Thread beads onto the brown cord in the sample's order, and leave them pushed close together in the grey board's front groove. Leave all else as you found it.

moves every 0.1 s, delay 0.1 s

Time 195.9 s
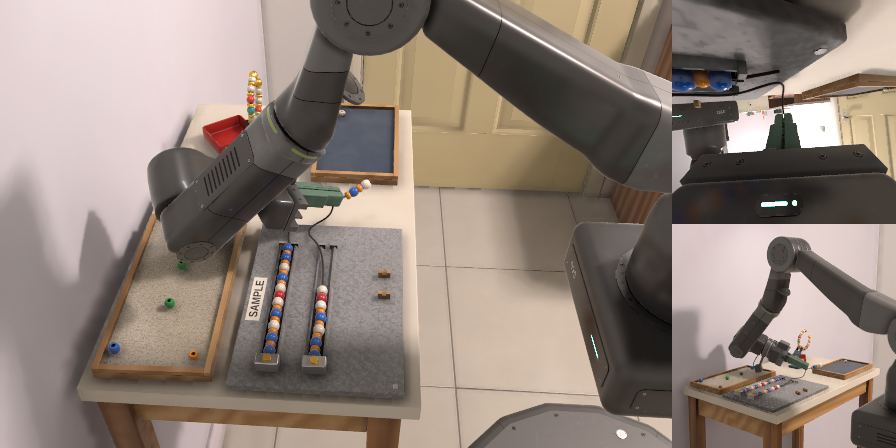C541 R502648435583538541457497590001e509555392

R504490509505487487500
R503492507504490490500
R503494505502493493500
R502497503501496496500
hold
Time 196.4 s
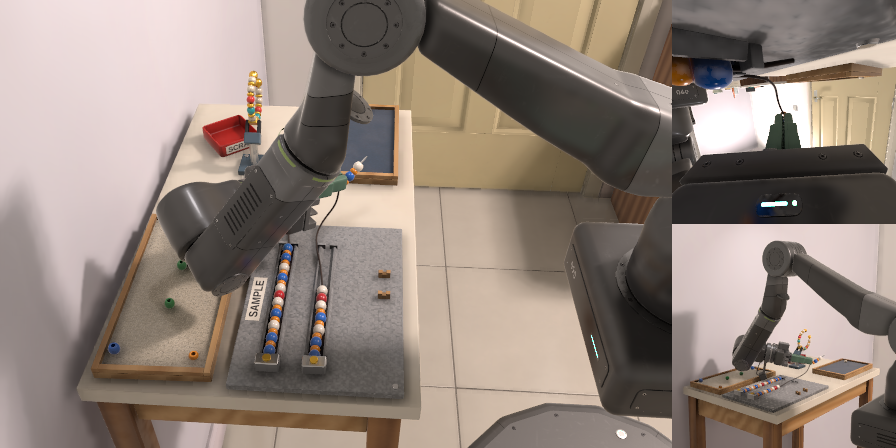C541 R503643439578519560439501579001e507557389

R501499500
hold
hold
hold
R502502499499502503500
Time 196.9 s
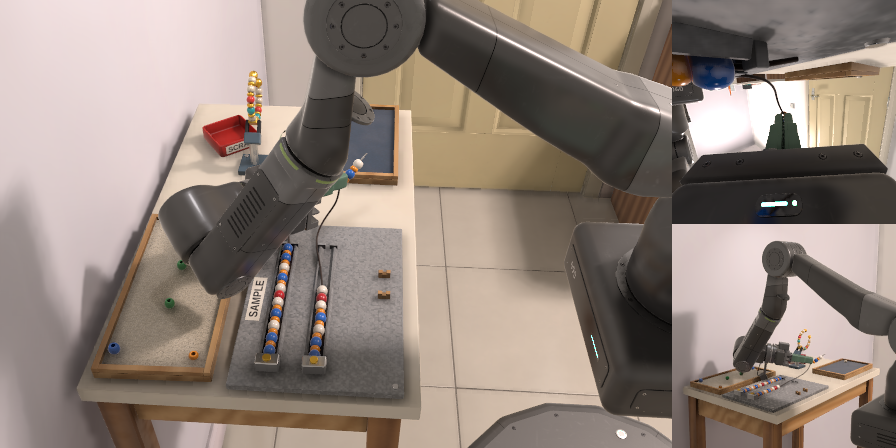C541 R503643439577517561438502578001e507558389

R502505498497505506500
R503508496495510510500
R505511495493513514500
R506513495492515516500
R506513494491516517500
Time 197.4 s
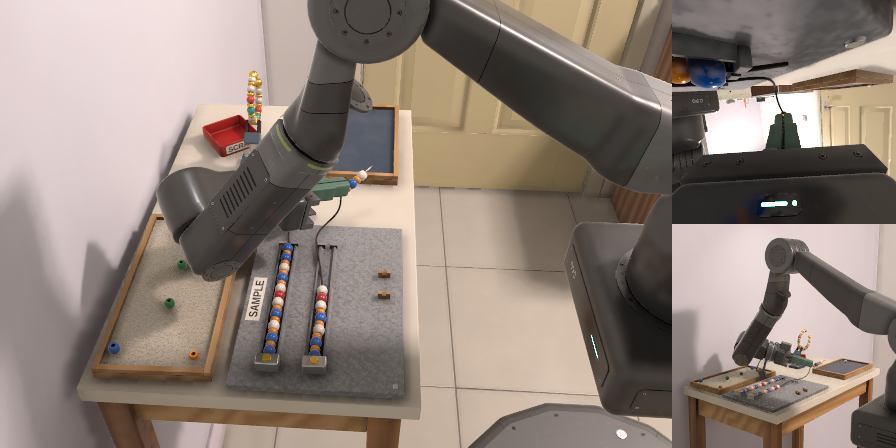C541 R504647438581532549448499586001e509555392

R506512492492516517500
R506510488493516516500
R505509483495516514500
R504507480497515512500
R503505482498513510500
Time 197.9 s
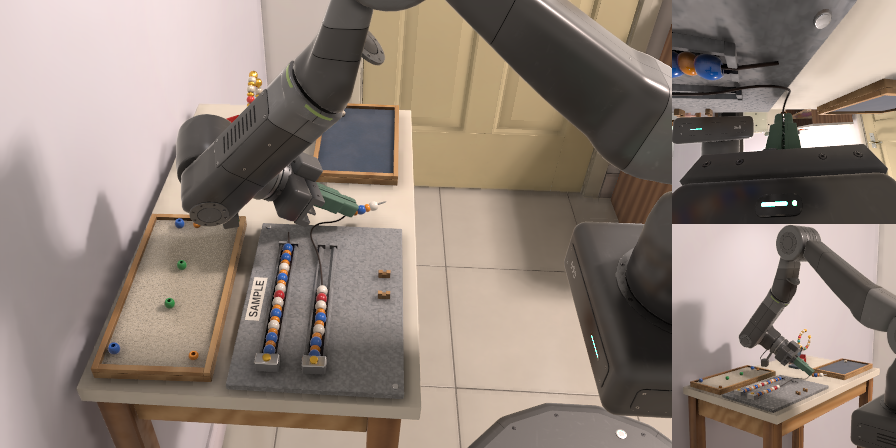C541 R507653432578560520475500597001e514546398

R503504486498510508500
R502504492499507506500
R502504496499504504510
R502503499500502502508
hold
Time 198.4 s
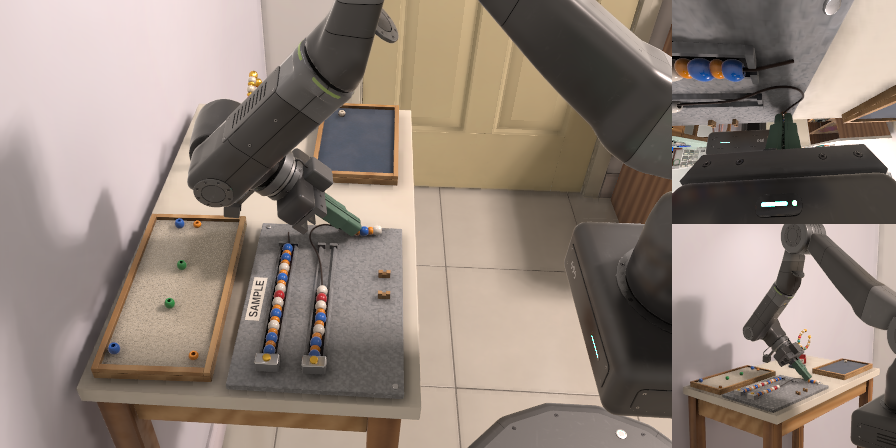C541 R508656426571570506492500600001e517541399

hold
hold
hold
hold
hold
R501491500500500502500
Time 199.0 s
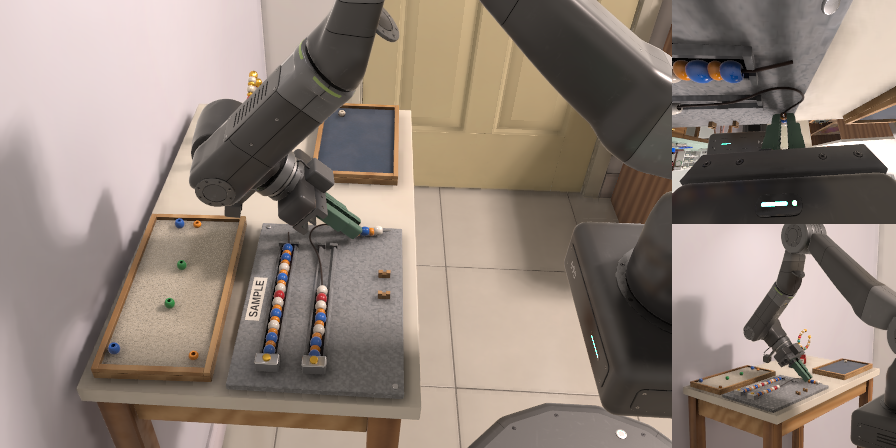C541 R508656426571571506492500600009e517541399

R501484500499500505500
R502486500499500512500
R504493500499501519500
R504496500498501524500
R504497500498501526500
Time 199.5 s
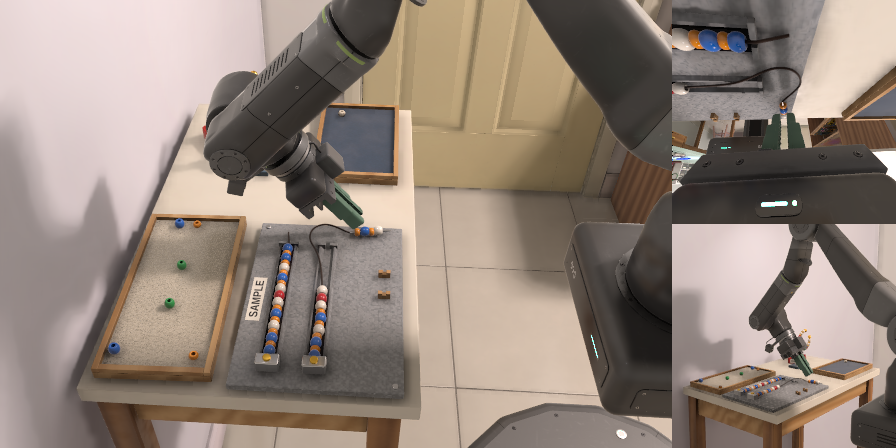C541 R509652426558581504493500600009e525530399

R504498499498501526500
R503498499498501526500
R502498500498501524500
R502498500499501521500
R502498500499501515500
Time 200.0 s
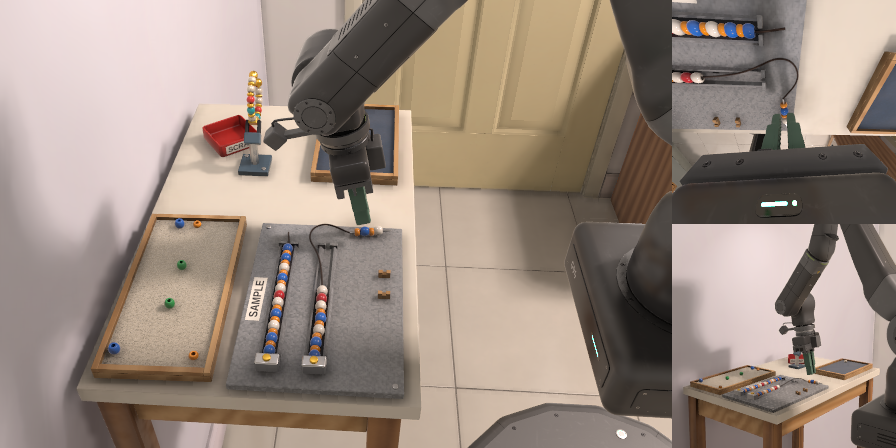C541 R510651426515599501495500600009e543514400

R502498500500500509500
R501499500500500504500
hold
R500500500
hold
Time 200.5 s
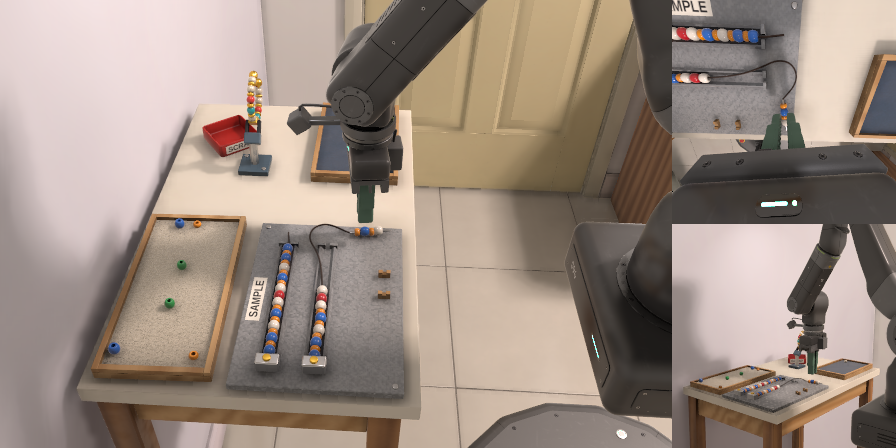C541 R511650426500600500496500600009e548511400

hold
hold
R509502500500499500500
R518505501
R524509502500499500500
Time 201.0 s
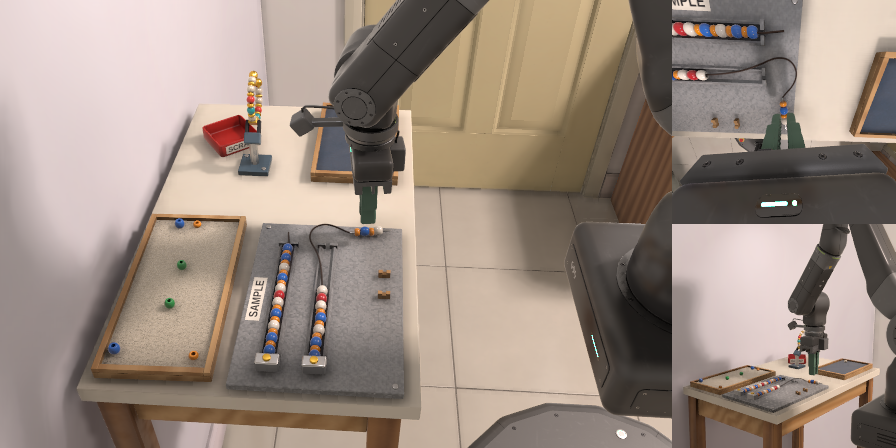C541 R513651426500600500495500600009e548511400

R524513502500499500500
R515516501500499500500
R504515500
R499509499
hold
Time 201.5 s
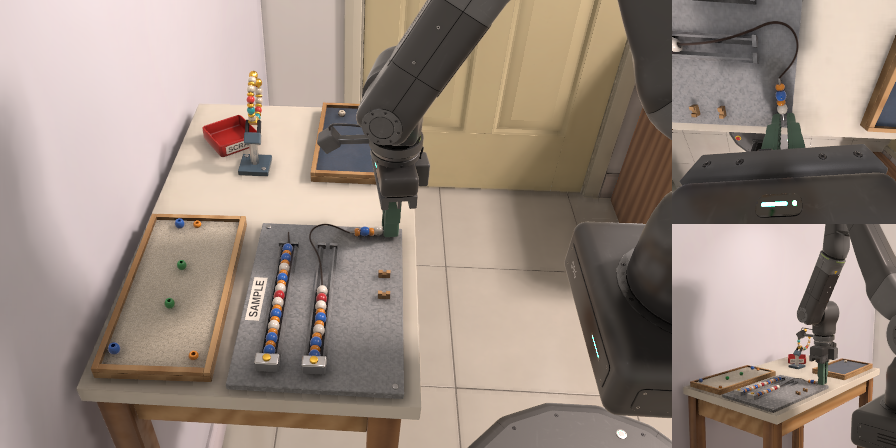C541 R520659427500600500493500600009e545513403

hold
R501499500500500500491
hold
hold
hold
hold
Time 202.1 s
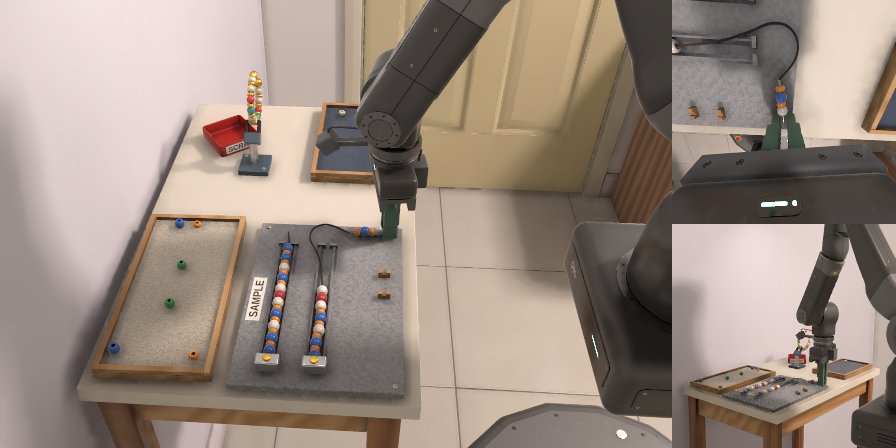C541 R520659427500600500493500600005e544514403

hold
hold
hold
R501489499
R501476500501498499500
R499463501504493495500
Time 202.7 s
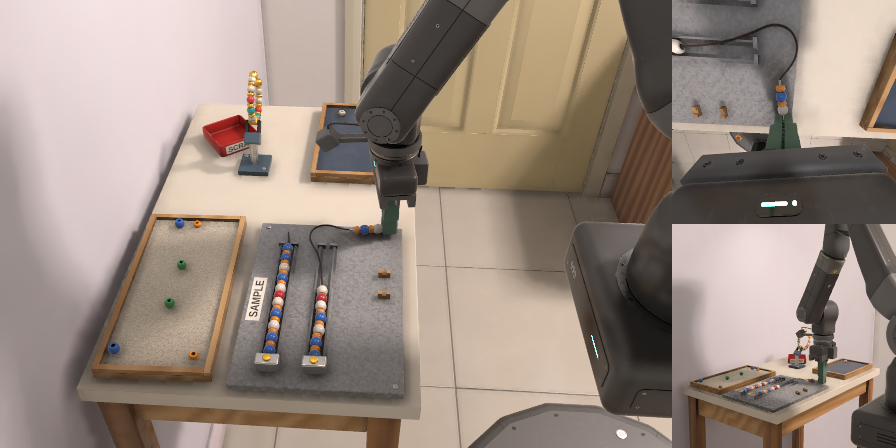C541 R520656427500600500493500600001e545513403

R497456503507488489500
R495455504509484485500
R494457505510481483500
R492457504511480483500
R491457503511480482500
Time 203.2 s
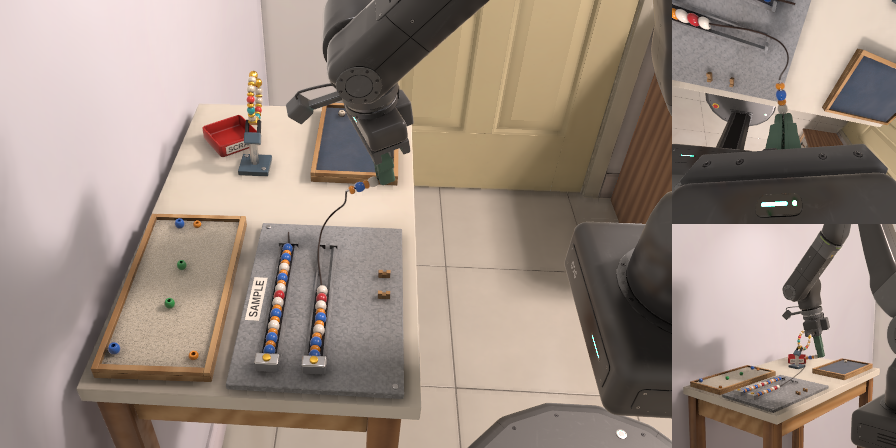C541 R517633429521596517466491594001e556505395

R490458502511480482500
R488459502511481482500
R488459501511481482500
R487460500511480482500
R487462499510481483500
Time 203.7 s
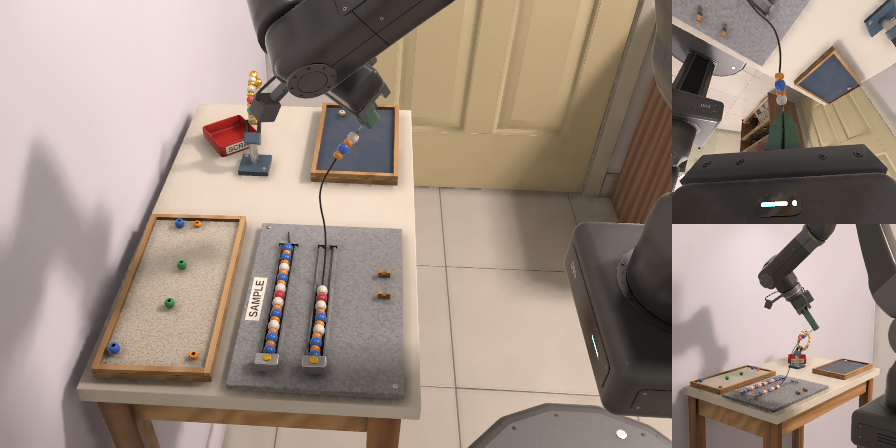C541 R511611430539580545433491573001e556505388

R488466498509483485500
R491475498507487488500
R495484499505492492500
R498493500502496496500
R501499501500499499500
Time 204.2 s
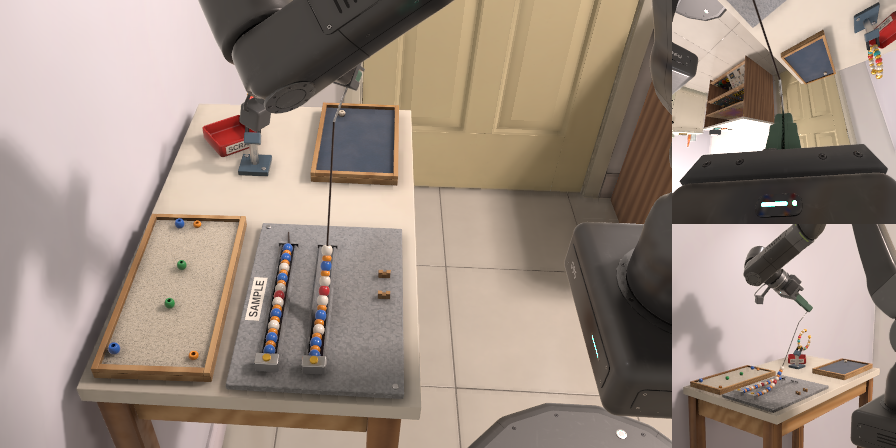C541 R506597429542565564416500555001e555506383

R503508506498504502500
R505518512496509504500
R506530519493514506500
R507539523491519508500
R508544523491521510500
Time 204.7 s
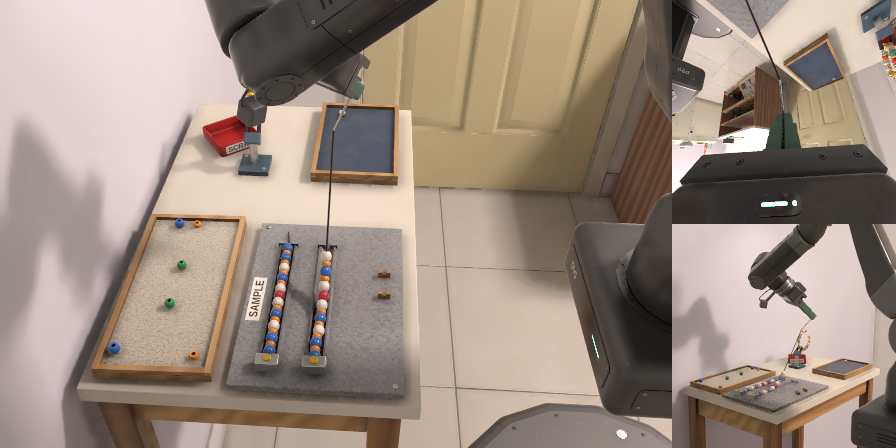C541 R507607435546572552426500567001e551508387

R509544518491521511500
R509542512492521512500
R508541508493521512500
R507538504494521511500
R507534499496522510500
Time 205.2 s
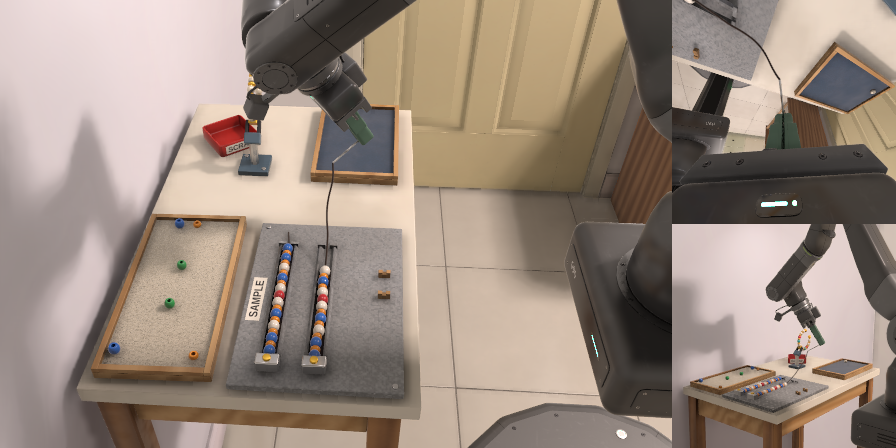C541 R511630443545587522457499590001e544514399

R506530494497524508500
R506527491498524506500
R505524489499524505500
R505522487500525504500
R504519485500525504500
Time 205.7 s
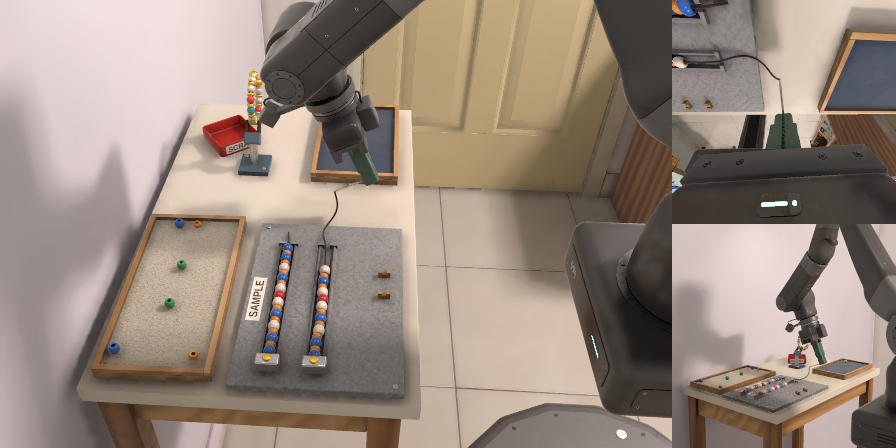C541 R514646439538592500500500600001e539518407

R504515483500525503500
R504508481500525502500
R504504479500525502500
R504501478500525501500
R503500479500525501500
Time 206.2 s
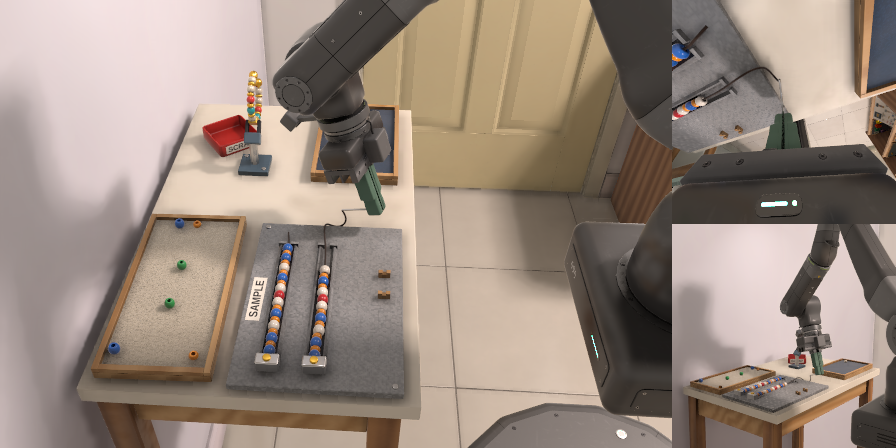C541 R516652429530594484546500589001e538519408

R502501479501524501500
R502501480501524501500
R500501480501525501500
R499501480501525501500
R497501479502525501500
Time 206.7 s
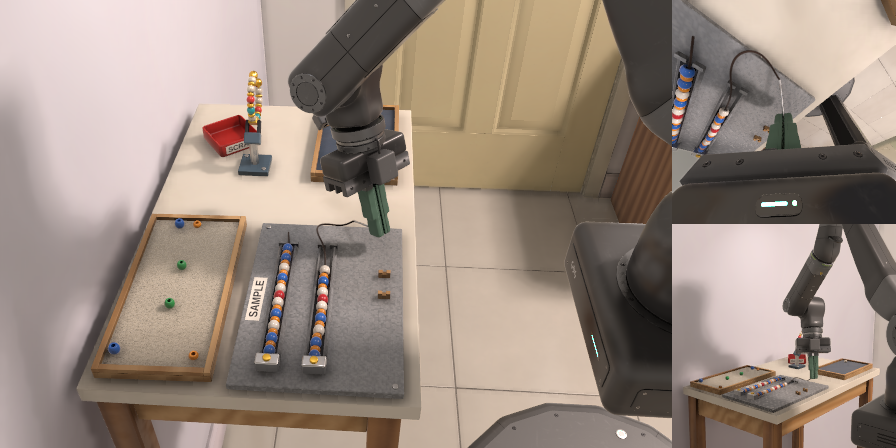C541 R516653419519595475581499559001e541517406

R495502478503525501500
R493502477505524502500
R492503476506524502500
R492503477506524501500
R491503479506524501500
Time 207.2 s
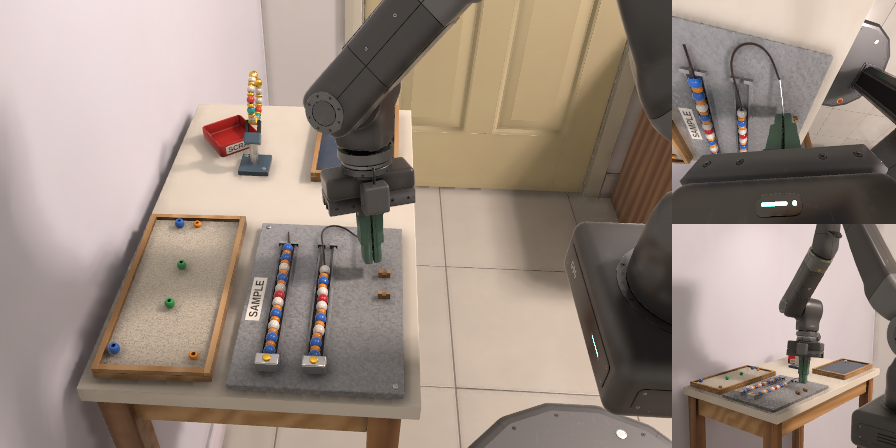C541 R512654407506597477598498518001e543514399

R491503480506524502500
R491504482507523501500
R493506485509518500500
R493508489511513499500
R495508492510509498500
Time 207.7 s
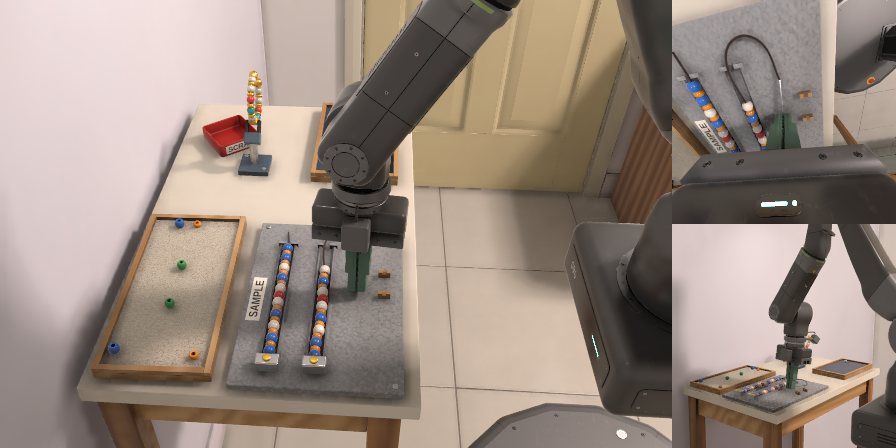C541 R507657398498600490598500479001e542513388

R497506495508506499510
R499503498504503500508
hold
R500500500500500500500
hold
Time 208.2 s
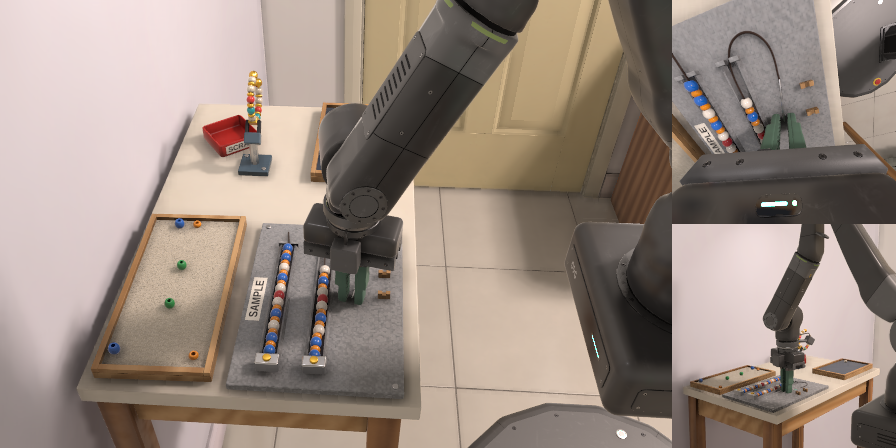C541 R506659396500600500596500472009e540516382

hold
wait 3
R501490501
R499480502
R488476507500499500500
R473479514500497500509
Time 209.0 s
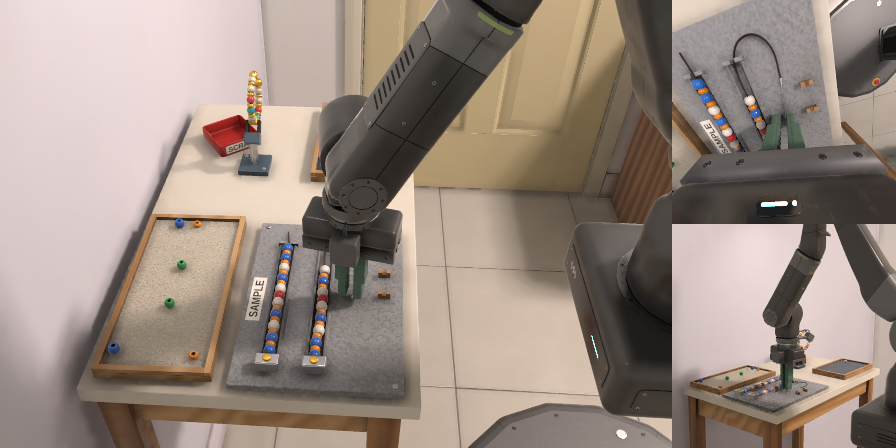C541 R505655396500600500596500472009e543513382

R462488520500496500500
R456496523500495500500
R454500524500495500500
R453499525500495500500
R454499525500495501500
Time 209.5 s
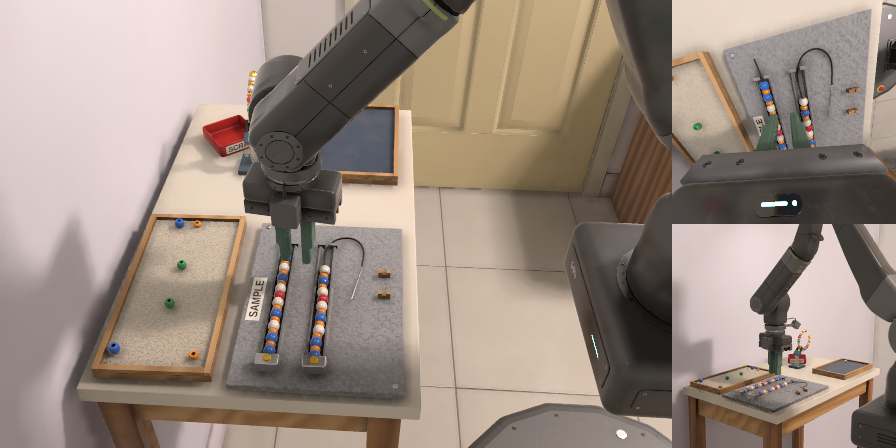C541 R485650406500600500598500479018e538517388

R454499524500495501500
R454499524500495500500
R453499524501495500500
R454500524501495501500
R456500523500495501500
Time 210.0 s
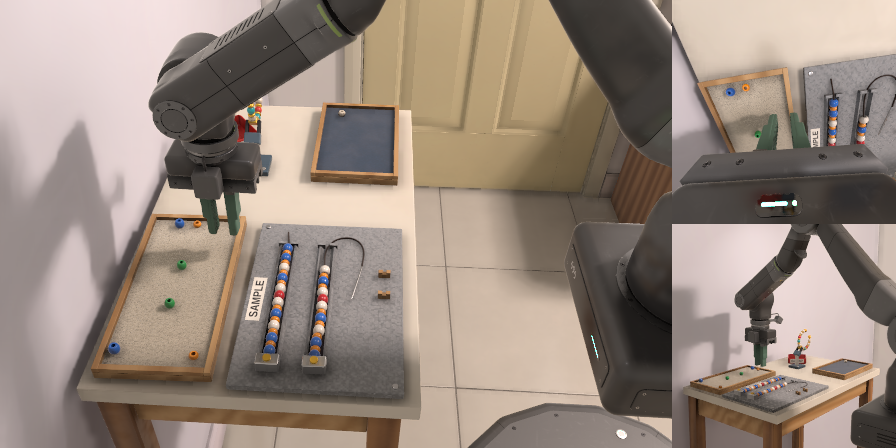C541 R460649420501600500599499489018e525530395

R465503520500496501500
R477506516
R489510511
R497511508
R501508504500499500500
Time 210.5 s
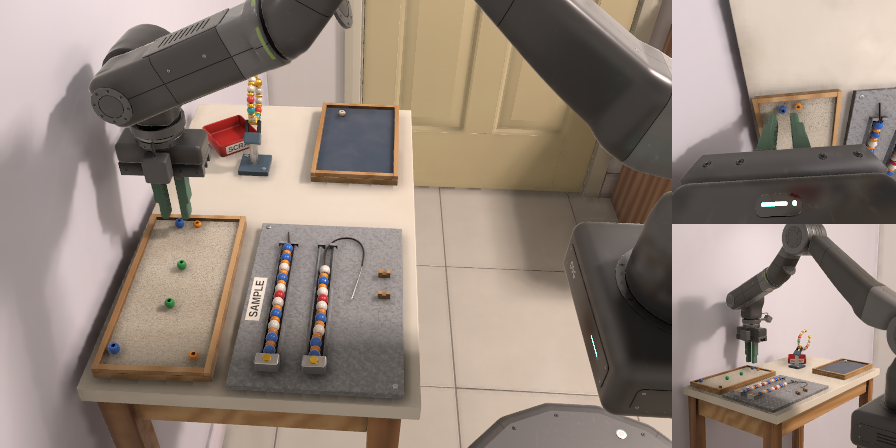C541 R444652430500600500600500494018e516543401

hold
hold
hold
R500502499
R500505499
R500507499
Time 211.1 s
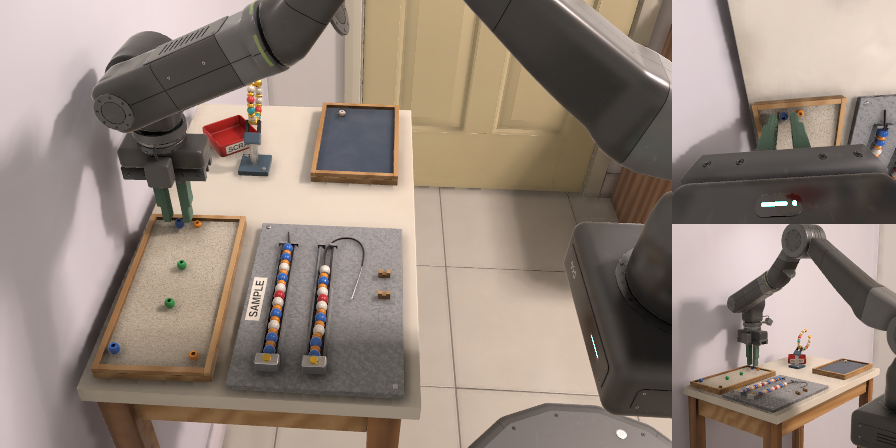C541 R444655431500600500600500495018e515545402

R501506500
R501503500
hold
R501499499500501500492
hold
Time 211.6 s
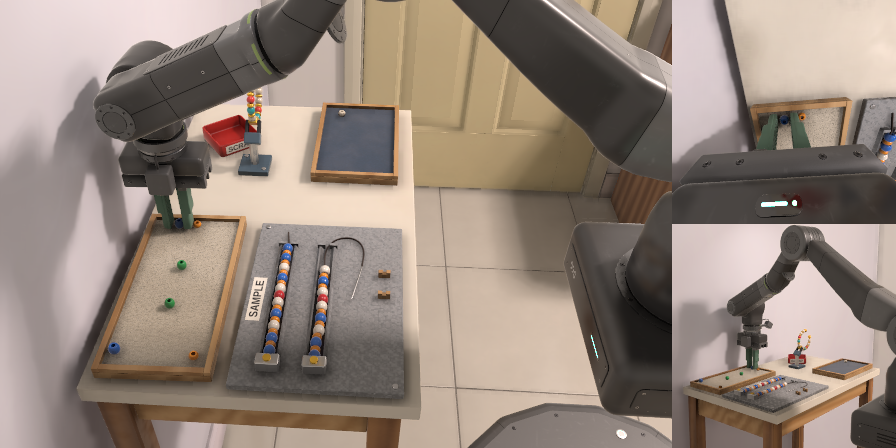C541 R444658431500600500600500495018e515546402

hold
hold
hold
hold
R501499500500500501497
R501499500500500501497
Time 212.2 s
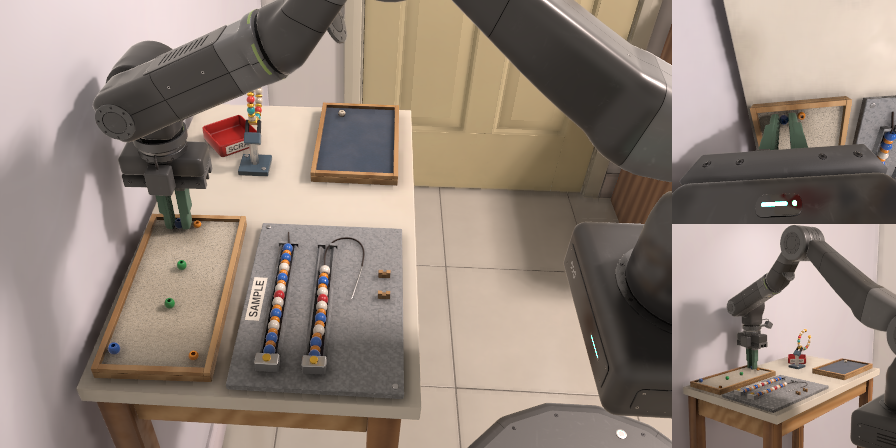C541 R444658431500600500600500494013e514546402

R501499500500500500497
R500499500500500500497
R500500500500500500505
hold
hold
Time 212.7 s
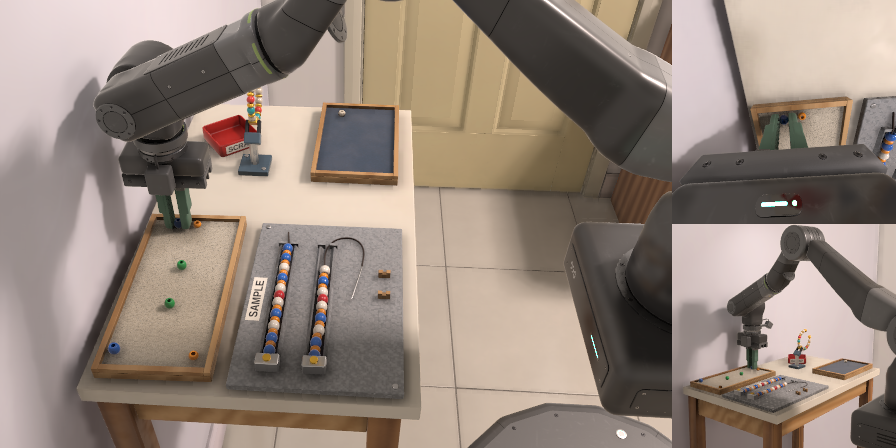C541 R444658431500600500600500494013e515546402

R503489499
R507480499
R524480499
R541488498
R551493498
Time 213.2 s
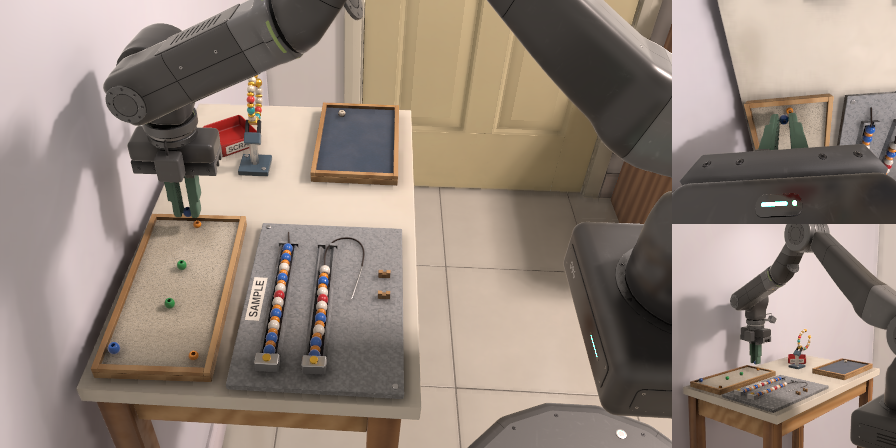C541 R450652431500600500600500494014e518540402

R554497498
R554499498
R554499498
R554499498
R554499498
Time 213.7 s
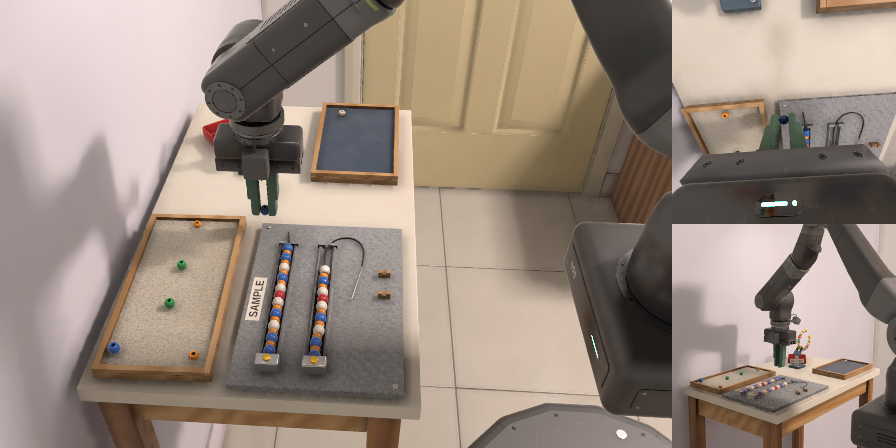C541 R478650429499600500600501494013e532524401

R553499498
R550499498
R538502498
R525505498
R513509499
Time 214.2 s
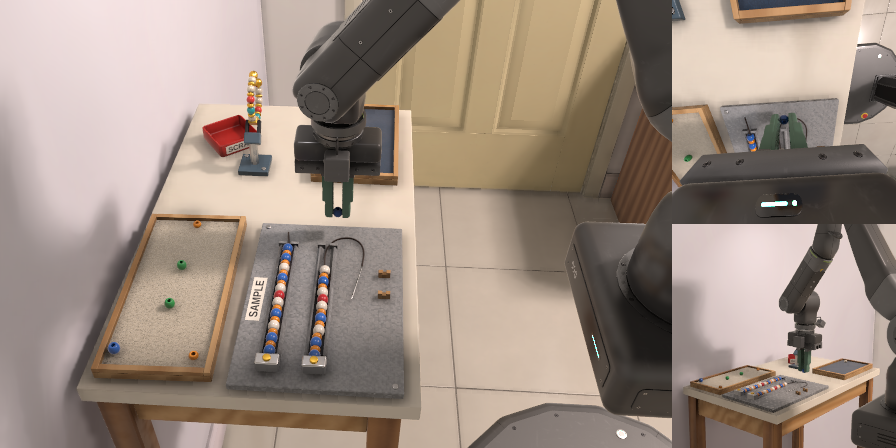C541 R502651428499600500600501494013e544514401

R505511500
R501512500
R501511500
R501506500501500500500
R501502499
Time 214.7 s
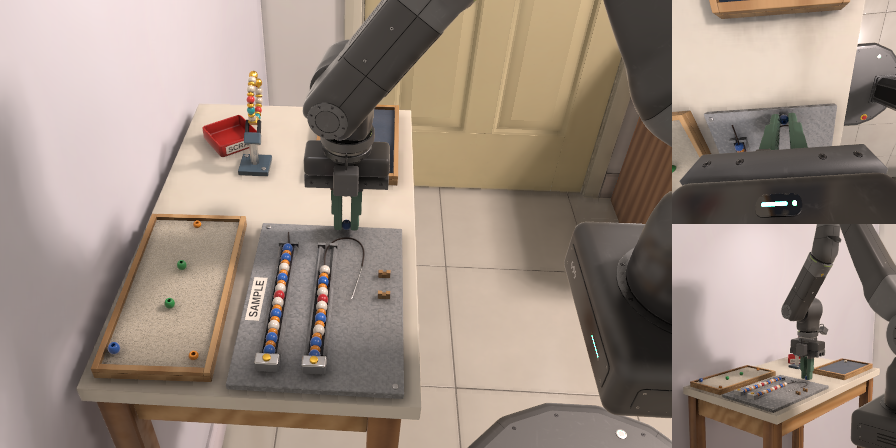C541 R504657428500600500600500494013e541516402

hold
hold
R500501500
R500503500499500500510
R500502500499500500506
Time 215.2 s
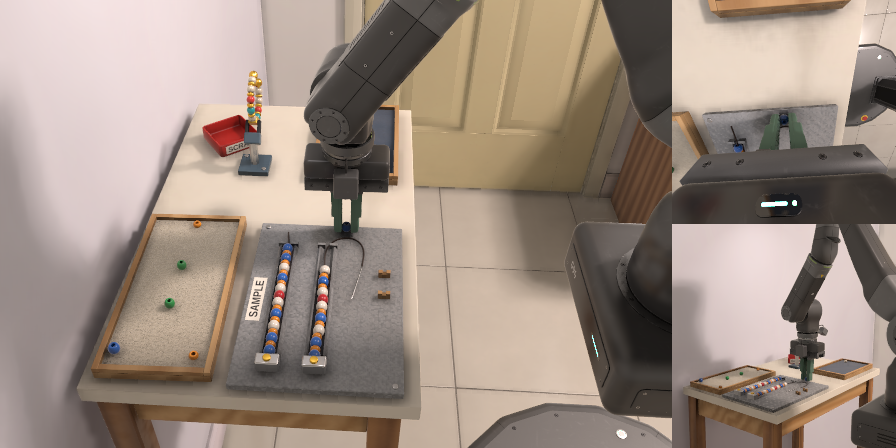C541 R504658428500600500600500494013e540517402

hold
hold
hold
hold
R501490499
R499481499
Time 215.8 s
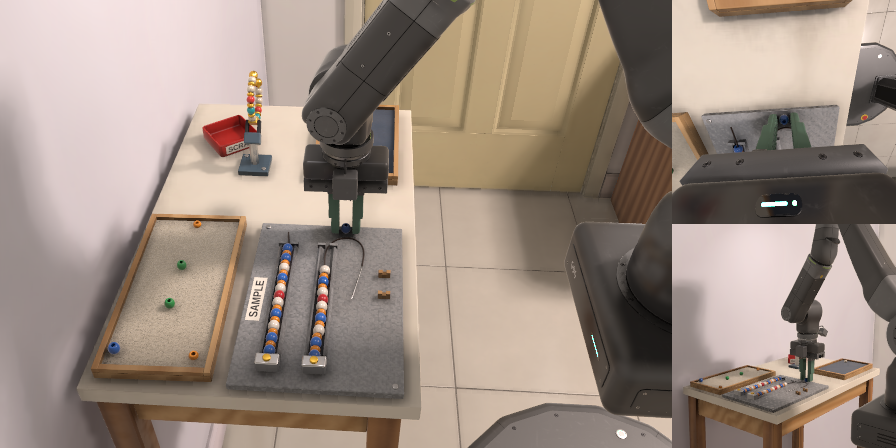C541 R504658428500600500600500494019e539518403

R487478499
R472482500
R459490500
R454496499
R451499499
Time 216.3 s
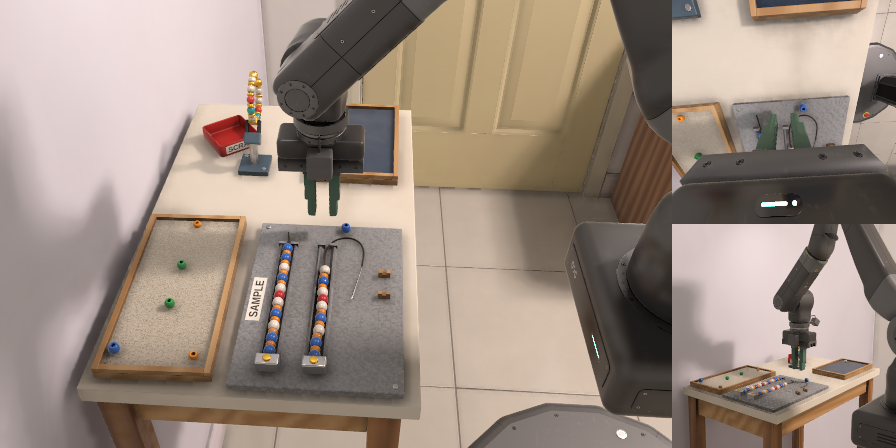C541 R494650428500600500600500494019e541516401

R451500499
R451500499
R451499499501499501500
R451499499
R454500500
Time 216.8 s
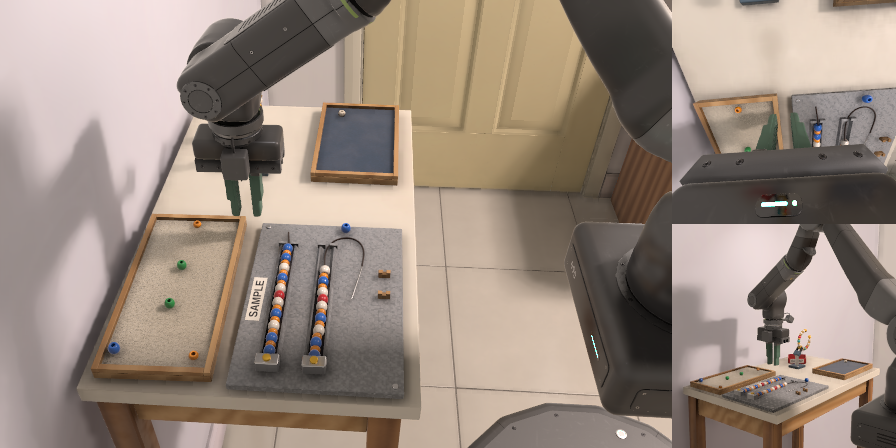C541 R467649428500600500600500495019e528527400

R465504502
R477508504
R489510505
R497511506
R501507504
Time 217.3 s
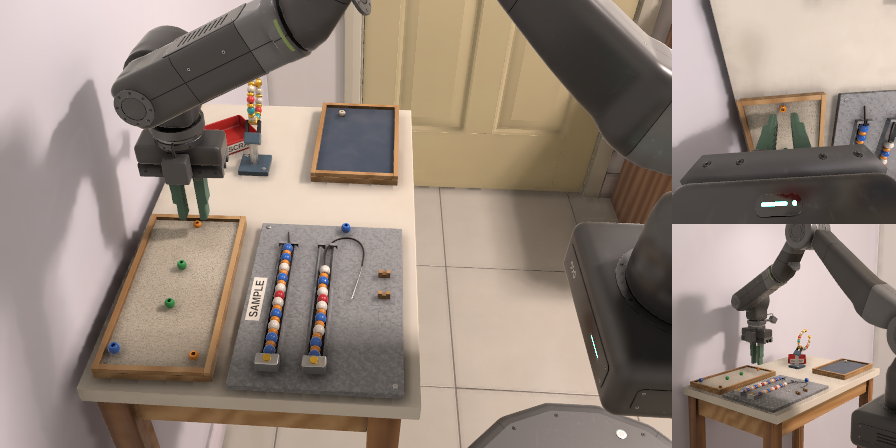C541 R450653430500600500600500495019e519539401

hold
hold
R501503499
R501507499
R501508499
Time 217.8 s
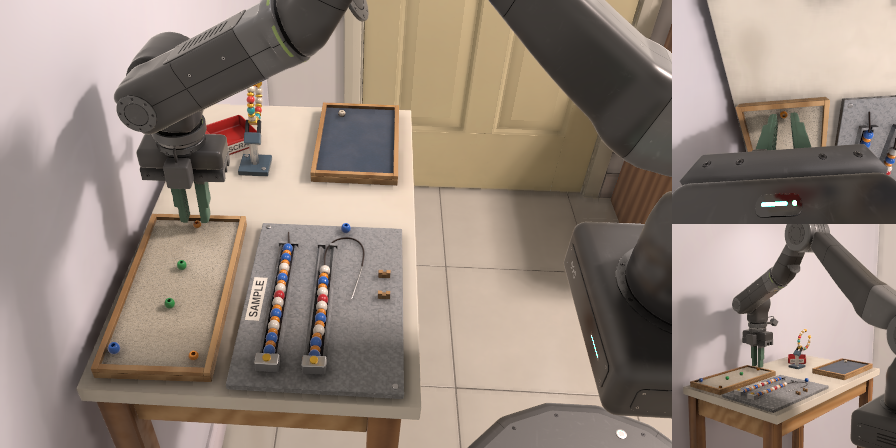C541 R450655431500600500600500495019e518540402

R501507499
R501504500
hold
hold
R501499499500500500490
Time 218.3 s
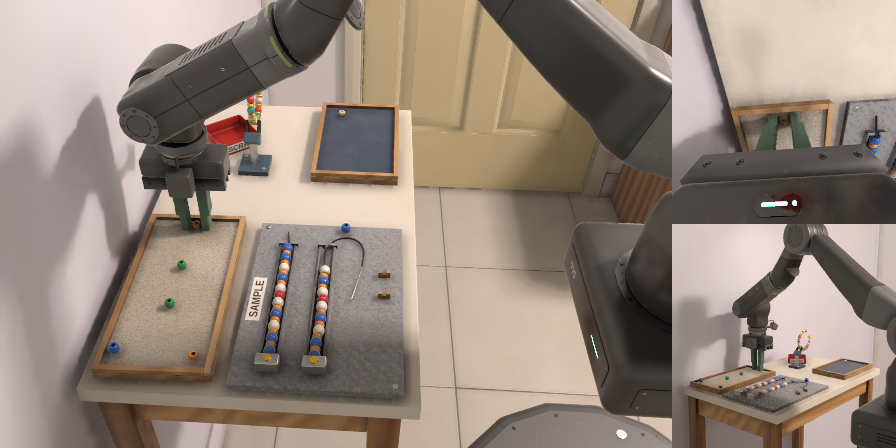C541 R450658431500600500600500495019e517542402

hold
hold
hold
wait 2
R501490500
R505482500500499500500
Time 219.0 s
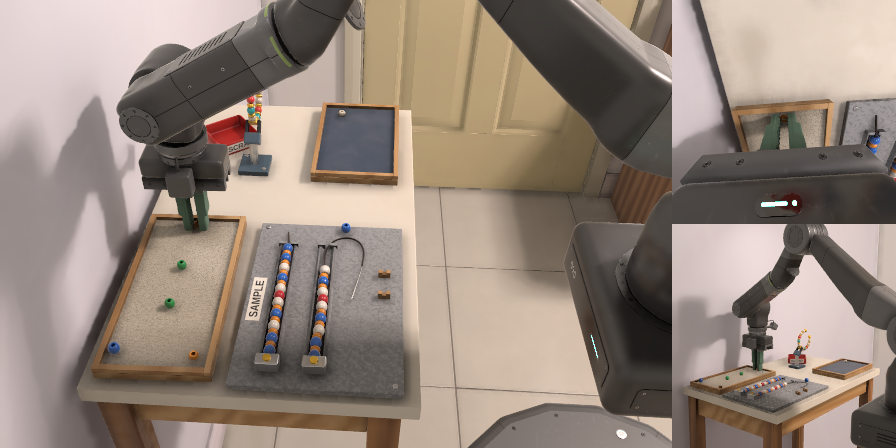C541 R450658431500600500600500495011e517542402

R521481499500495500500
R538486498500491500500
R548491497500488500500
R551496497500487500500
R551498498500487500500
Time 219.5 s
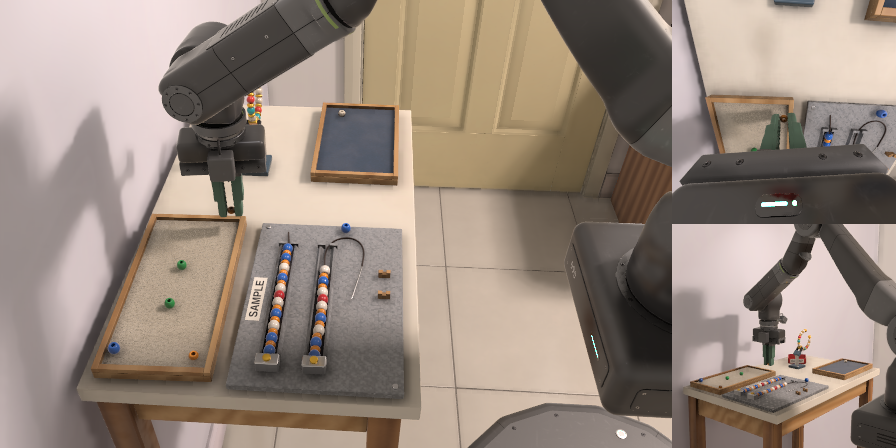C541 R466651430500600500600500509011e526530401

R551498498500487499500
R552498497500486499500
R551498497500486500500
R548498497500488500500
R544499498500489499500
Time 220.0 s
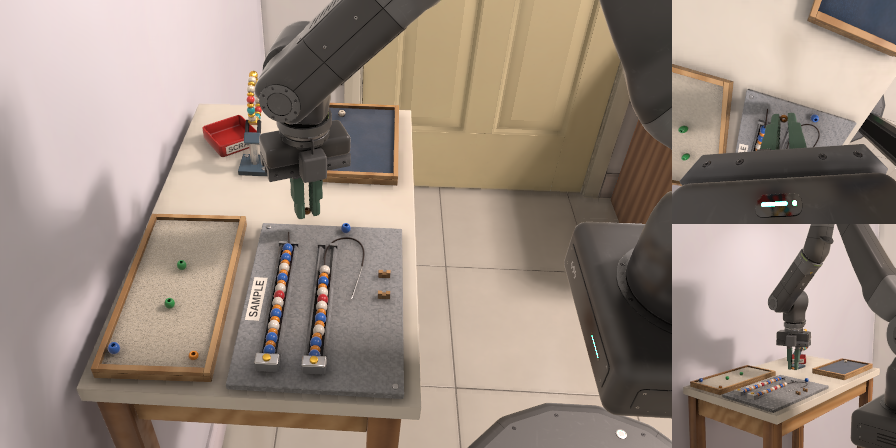C541 R493650428499600500594501534011e539517401

R531503498500492499500
R518508499500495499500
R507510499
R503510500
R501506500
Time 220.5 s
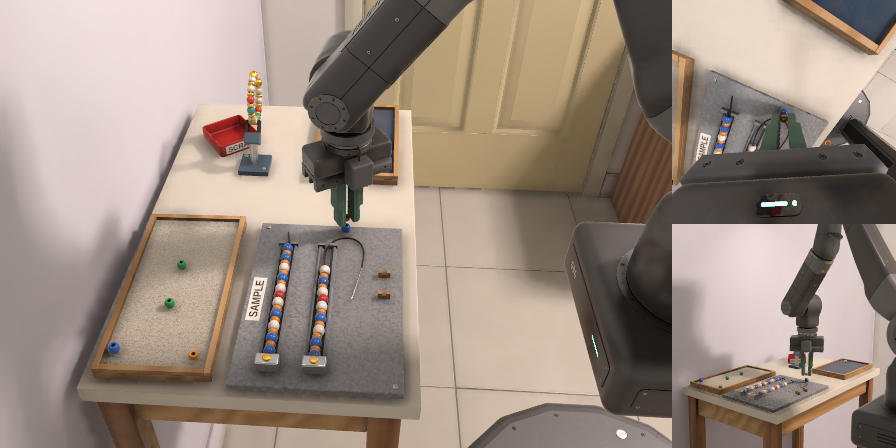C541 R504654427500600500590500543011e543514401

hold
R501499499
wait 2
R500501500499500501500
R501503500499500501509
hold
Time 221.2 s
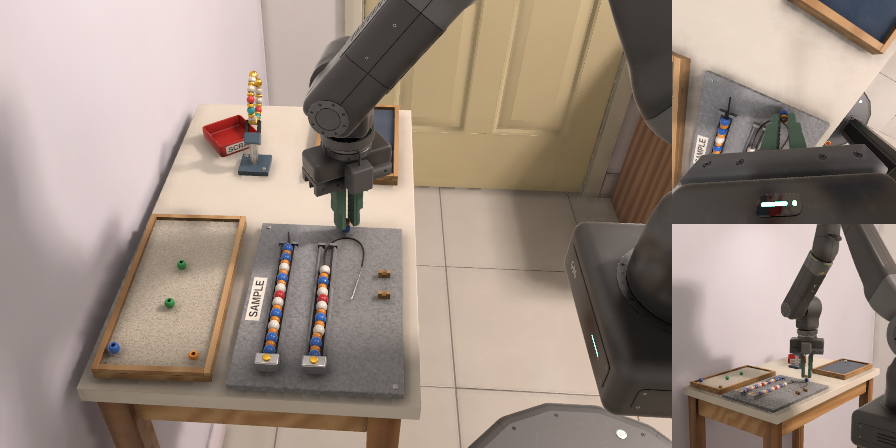C541 R504655427500600500590500543011e542516402

hold
hold
hold
hold
R500488499
R498479497500499500500
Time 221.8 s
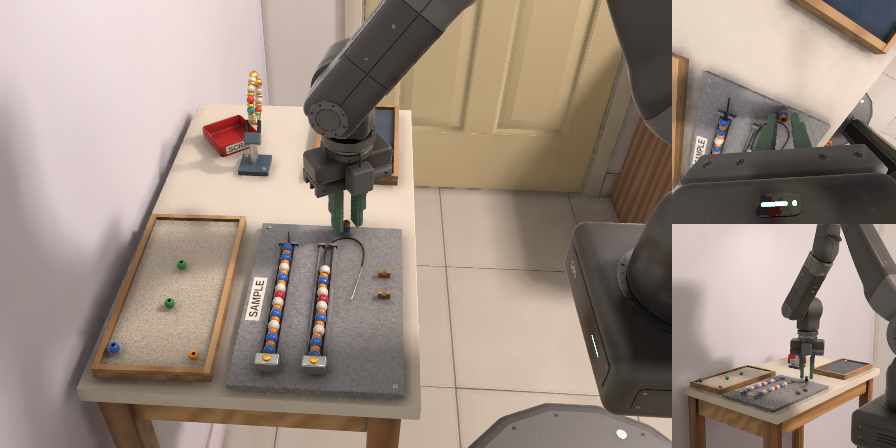C541 R505656428500600499590500543020e541516402

R485480487501493500500
R471488475501486500500
R461495467500482500500
R459499465500481500500
R459500465500480500500
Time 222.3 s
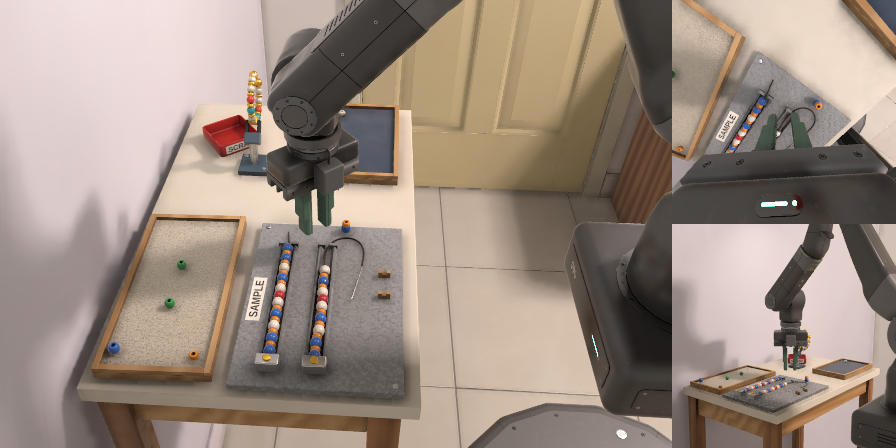C541 R491648417500600500579500561020e542514395

R459500465500480500500
R459500465499480500500
R458500465499480501500
R459500466500481501500
R459500466500481500500
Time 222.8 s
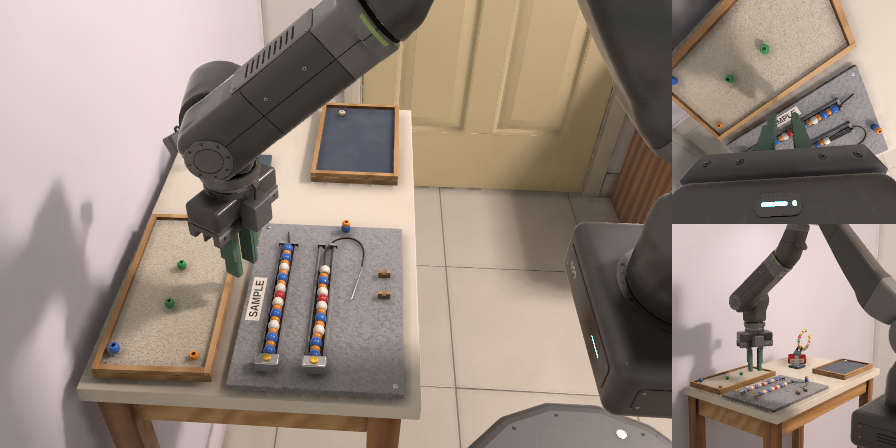C541 R468649398500600500552500586020e532522385

R459501466500481500500
R459501466500481501500
R459500465500481501500
R460500467499481500500
R467503475499485500500
